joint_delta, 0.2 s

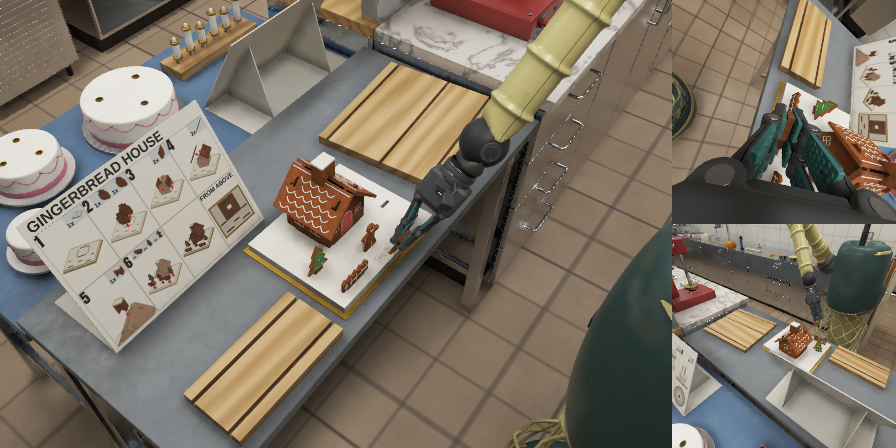R joints 143 16 34 133 -31 3 122, 552 78 144, 19 60 -78, 94 13 33, 7. Torso joints 603. Camera 65 692 1082, 48 -44 -76, -68 -73 -1

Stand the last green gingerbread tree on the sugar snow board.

R493543455483472486452501
